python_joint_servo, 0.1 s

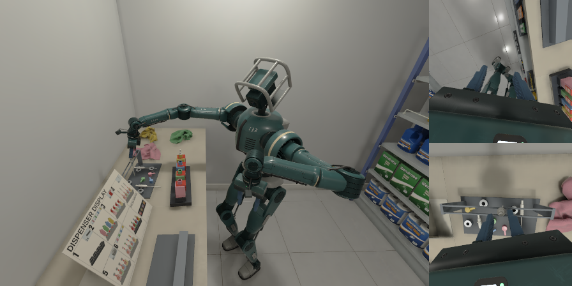R joints 94 31 -108 37 -79 70 17, 675 -384 181, 25 -5 -97, -21 -98 0, 30. L joints -29 103 43 126 -72 95 77, 327 334 282, -1 1 -100, 54 -84 -1, 56. Torso joints 441. Base. Camera 726 766 883, -42 -76 -50, -88 46 4
right.servo_j([1.648, 0.549, -1.892, 0.640, -1.372, 1.214, 0.291])
right.gripper.move(0.030)
left.servo_j([-0.504, 1.796, 0.758, 2.199, -1.264, 1.660, 1.347])
left.gripper.move(0.056)
torso.move(0.441)
base.move(0.000, 0.000, 0.000)

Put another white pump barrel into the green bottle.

right.servo_j([1.620, 0.536, -1.889, 0.611, -1.371, 1.192, 0.277])
